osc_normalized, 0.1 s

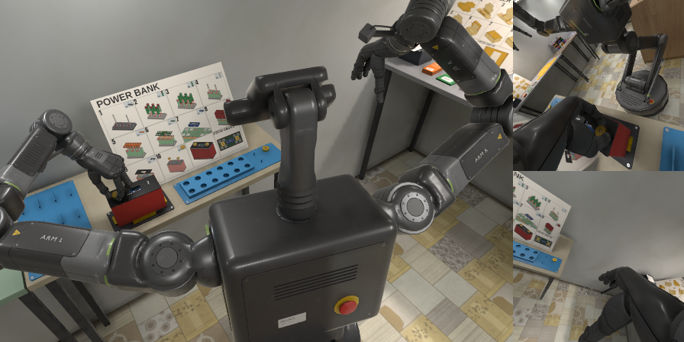R 359 -297 340, 0 0 -100, 100 0 0, 96, tips 15 -12 123, 21 106 124, 4 106 125, -13 107 122, -28 104 102. L 410 366 103, 0 0 -100, 38 92 0, 12, tips 22 -33 124, 25 -59 125, 5 -61 125, -10 -43 56, -22 -42 51. Base. Camera -308 160 761, 71 -18 -67, -27 -96 -2

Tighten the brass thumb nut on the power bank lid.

[0.001, 0.002, 0.000, 0.000, 0.000, 0.000, -1.00, 0.000, 0.000, 0.000, 0.000, 0.000, 0.000, 0.000, 0.000, 0.000, 0.000, 0.000, 0.000, 0.000, 0.000, 0.000, 0.000, 0.000, 0.000, 0.000, 0.000, 0.000, 1.00, -0.003, -0.016, -0.013, 0.000, 0.000, 0.000, 0.000, 0.009, -0.007, 0.000, 0.000, 0.000, 0.000, 0.000, 0.000, 0.000, 0.000, 0.000]
